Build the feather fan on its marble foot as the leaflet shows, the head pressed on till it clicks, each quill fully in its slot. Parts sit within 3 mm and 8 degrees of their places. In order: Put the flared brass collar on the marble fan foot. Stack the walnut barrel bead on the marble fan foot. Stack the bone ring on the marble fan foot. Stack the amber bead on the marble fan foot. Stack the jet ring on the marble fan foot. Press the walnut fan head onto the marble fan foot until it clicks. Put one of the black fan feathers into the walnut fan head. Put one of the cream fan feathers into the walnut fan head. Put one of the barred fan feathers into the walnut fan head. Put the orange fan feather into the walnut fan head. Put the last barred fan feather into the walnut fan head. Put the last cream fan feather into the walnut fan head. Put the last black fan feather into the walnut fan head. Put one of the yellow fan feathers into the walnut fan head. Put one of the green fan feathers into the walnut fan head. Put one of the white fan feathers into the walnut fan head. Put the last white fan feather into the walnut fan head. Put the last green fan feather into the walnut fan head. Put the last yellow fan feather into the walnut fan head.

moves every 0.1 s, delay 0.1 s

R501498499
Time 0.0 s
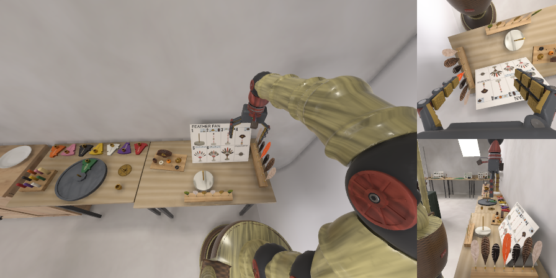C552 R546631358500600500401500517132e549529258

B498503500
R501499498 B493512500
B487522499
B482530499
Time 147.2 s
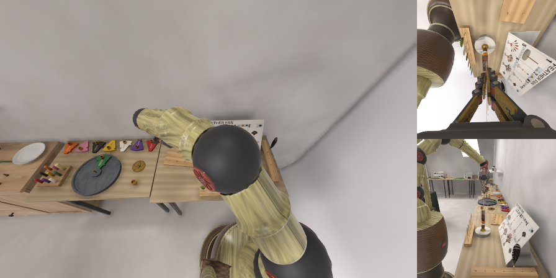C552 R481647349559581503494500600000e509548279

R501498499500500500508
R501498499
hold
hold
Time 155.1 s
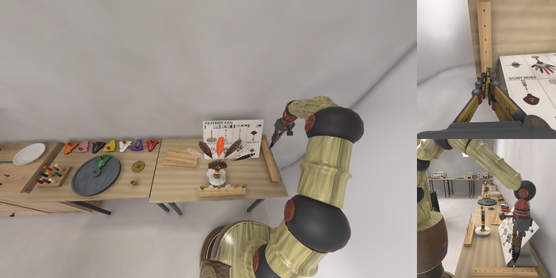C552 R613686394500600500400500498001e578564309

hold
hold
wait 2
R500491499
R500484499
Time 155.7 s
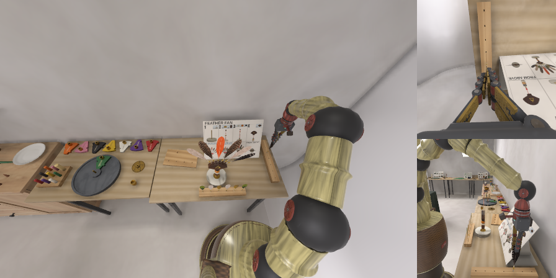C552 R613686394500600500400500498000e578564309

R500478499
R497476498500501499500
R484477495501505497500
R469479492502509495500
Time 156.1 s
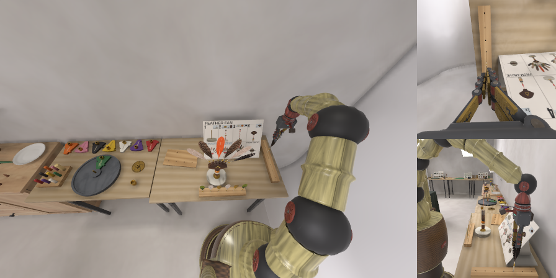C552 R612677394501600501400501499000e575559305

R455482489503513493500
R448483489504515493500
R445488490504515493500
R445490493504514493500
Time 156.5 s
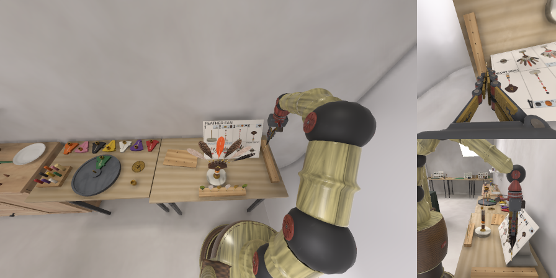C552 R594671391511599505402510518000e562550296

R446492494504514493500
R446491494505515493500
R446491494506515493500
R445491493506514493500
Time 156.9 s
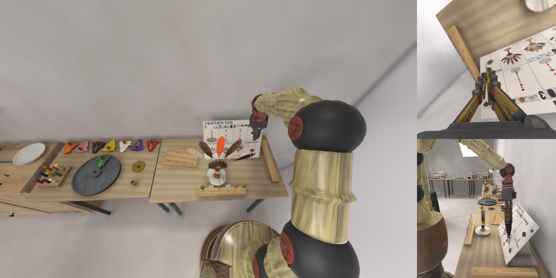C552 R570667388524597508410519539000e550546291

R446491492506514493500
R446491491506514493500
R447491490506514493500
R447491490506514493500
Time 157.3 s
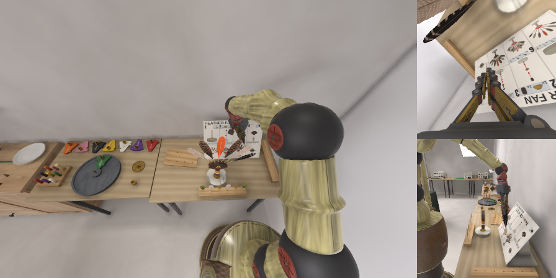C552 R547664386537592511422524558000e538546289

R447491488506513493500
R447491486506513493500
R448491485507512493500
R449491483507512493500
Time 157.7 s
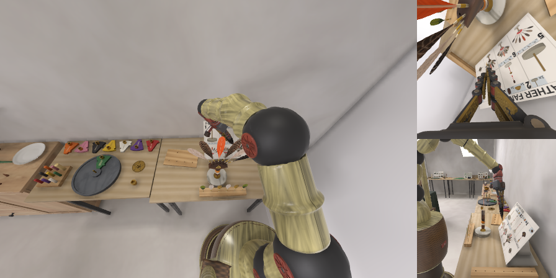C552 R525661381549586511438526574000e526549289

R449492482508511493500
R448491482508511493500
R449492481508511493500
R449493480508512493500
